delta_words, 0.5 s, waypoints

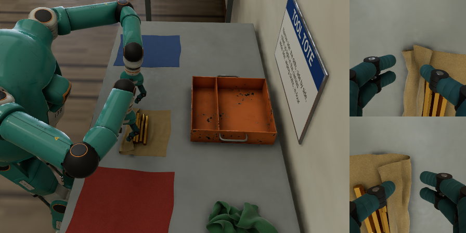R -195 957 835, -14 99 0, -99 -14 4, 30, tips 0 -24 146, 12 23 147, -12 23 147. L -181 954 1038, -13 99 0, 99 13 -5, 30, tips 0 24 145, 12 -23 147, -12 -23 147. Base. Camera 1022, 0 71 70, 100 0 0

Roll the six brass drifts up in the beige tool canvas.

R right 14 down 2 away 5 tipleft 9 open 1t500499500i500500500m500500500 L right 12 down 2 near 4 tipaway 1 tipleft 10t500500500i500500500m500500500
